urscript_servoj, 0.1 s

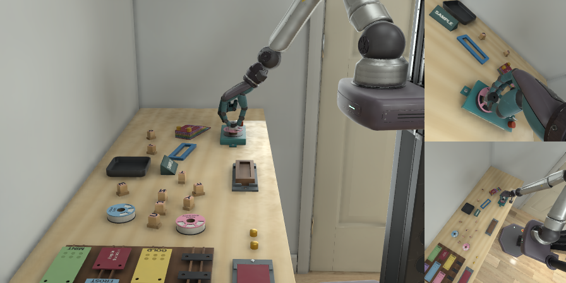R joints 78 51 35 115 154 5 154, 422 -273 65, 0 0 -100, 99 -11 0, 18, tips 16 29 124, 23 62 125, 6 63 125, -10 40 64, -21 40 58. Torso joints 730. Base. Camera 580 1262 516, -5 -95 -32, -100 6 -1
servoj([1.3613, 0.8876, 0.6193, 2.0084, 2.6801, 0.0829, 2.6802])
rq_move(207)
set_thumb([0.016, 0.029, 0.124])
set_index([0.023, 0.062, 0.125])
set_middle([0.006, 0.063, 0.125])
set_ring([-0.010, 0.040, 0.064])
set_little([-0.021, 0.040, 0.058])
set_torso([0.730])
set_base([0.000, 0.000, 0.0000])

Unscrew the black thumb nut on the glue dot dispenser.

servoj([1.4511, 0.9484, 0.7178, 1.9770, 2.5916, -0.0103, 2.6159])
rq_move(247)
set_thumb([0.017, 0.047, 0.118])
set_index([0.022, 0.052, 0.122])
set_middle([0.006, 0.052, 0.121])
set_ring([-0.010, 0.040, 0.061])
set_little([-0.020, 0.040, 0.056])
set_base([0.000, 0.000, -0.0001])
